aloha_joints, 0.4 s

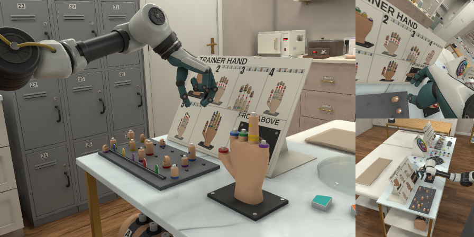R joints 21 29 80 3 -73 42, 515 -507 169, 0 0 -100, 69 -72 0, 26, tips 15 27 124, 24 67 125, 6 67 125, -10 40 66, -22 39 60. Torso joints 453. Base. Camera -164 -984 331, 76 60 -24, 61 -79 -5
[0.362, 0.507, 1.391, 0.052, -1.279, 0.739, 0.27, 0.015, 0.027, 0.124, 0.024, 0.067, 0.125, 0.006, 0.067, 0.125, -0.010, 0.040, 0.066, -0.022, 0.039, 0.060, 0.453, 0.000, 0.000, 0.000]

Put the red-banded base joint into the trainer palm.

[0.362, 0.267, 1.342, -0.343, -1.439, 1.156, 0.26, 0.015, 0.026, 0.124, 0.024, 0.067, 0.125, 0.006, 0.067, 0.125, -0.010, 0.040, 0.066, -0.021, 0.040, 0.059, 0.453, 0.000, 0.000, 0.001]
